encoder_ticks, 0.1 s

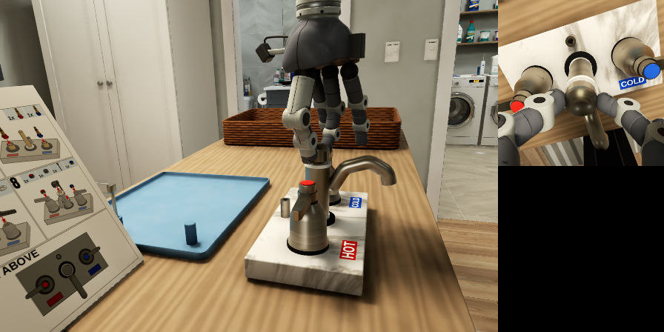R joints 12 8 18 130 -16 49 99, 459 31 998, 0 0 -100, -24 -97 0, 30, tips 0 -28 176, 30 95 176, 0 25 178, -30 94 176. Torso joints 777. Base. Camera 328 537 1117, 43 -86 -28, -90 -43 -5
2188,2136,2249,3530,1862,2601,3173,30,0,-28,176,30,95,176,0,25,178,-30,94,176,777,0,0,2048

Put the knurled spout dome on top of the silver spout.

2149,2133,2207,3531,1872,2602,3440,15,0,-11,171,30,95,176,0,0,168,-30,95,176,778,0,0,2048
